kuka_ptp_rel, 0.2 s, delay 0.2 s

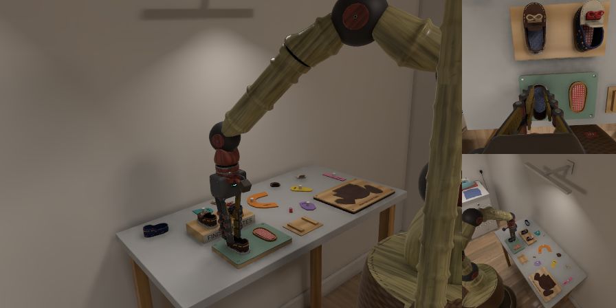R joints -28 -1 52 85 0 45 28, 484 242 54, 0 0 -100, 0 -100 0, 22. Torso joints 128. Base. Camera -266 742 559, 79 -54 -29, -58 -81 -7

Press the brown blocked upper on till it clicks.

PTP_REL {A1 0.00, A2 -2.18, A3 -1.57, A4 0.65, A5 -0.03, A6 1.92, A7 2.48}
GRIP(53.7)
